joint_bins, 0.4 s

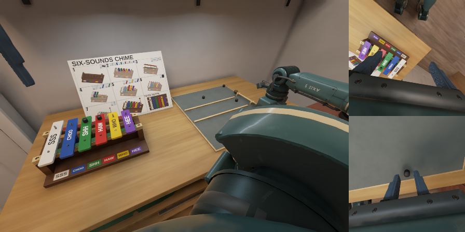R joints 90 129 -94 93 -90 86 -12, 104 -673 45, -1 0 -100, -40 -92 1, 32. L joints 144 11 -102 82 -38 98 -111, 353 -2 369, 0 0 -100, 0 100 0, 110. Torso joints 340. Base. Head -48 38. Camera 87 -64 440, 52 -59 -62, -75 -67 0

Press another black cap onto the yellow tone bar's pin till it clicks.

132 128 117 128 125 120 130 74 128 128 128 127 128 129 128 255 127 128 128 128 128 128
